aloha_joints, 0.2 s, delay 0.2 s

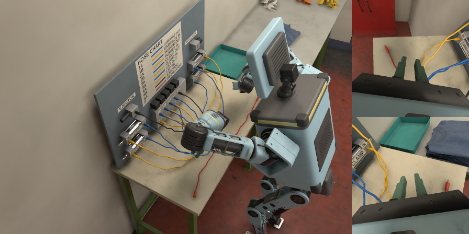R joints 127 44 -125 135 54 -107 -33, 423 -320 129, 44 -63 -64, -83 -56 -1, 22. L joints 138 33 -127 135 78 -106 -13, 384 294 159, 28 70 -66, 94 -35 3, 22. Torso joints 452. Base. Camera -133 1167 1489, 40 -56 -72, -85 -53 -6
[2.401, 0.583, -2.223, 2.362, 1.356, -1.852, -0.234, 0.20, 2.223, 0.770, -2.179, 2.358, 0.942, -1.875, -0.573, 0.20, 0.452, 0.000, 0.000, 0.000]

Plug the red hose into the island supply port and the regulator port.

[2.304, 0.670, -2.304, 2.294, 1.398, -1.862, -0.054, 0.20, 2.128, 0.729, -2.213, 2.358, 1.068, -1.952, -0.258, 0.20, 0.452, 0.000, 0.000, 0.000]
